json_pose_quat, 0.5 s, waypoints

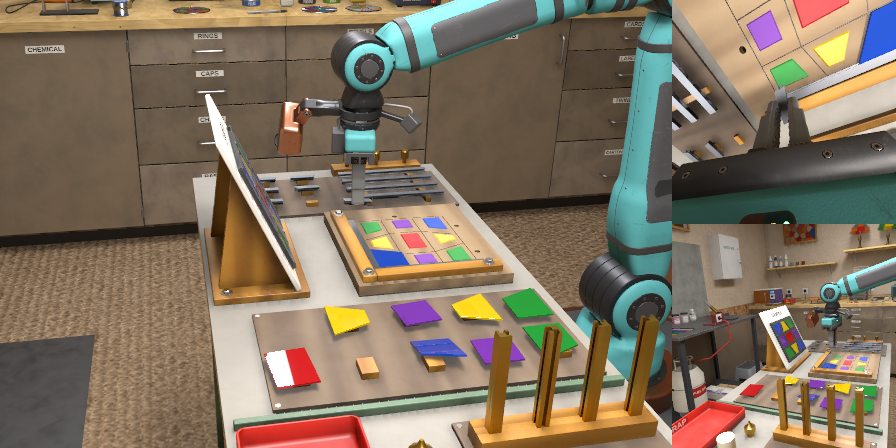R 589 -133 55, 0 -1 -100, 47 88 -1, 11. Camera 1216 969 571, -43 -80 -41, -89 46 1
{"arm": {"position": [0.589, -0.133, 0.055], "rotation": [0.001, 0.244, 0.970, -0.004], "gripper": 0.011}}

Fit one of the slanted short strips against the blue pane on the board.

{"arm": {"position": [0.597, -0.026, 0.035], "rotation": [-0.002, 0.322, 0.947, 0.001], "gripper": 0.009}}
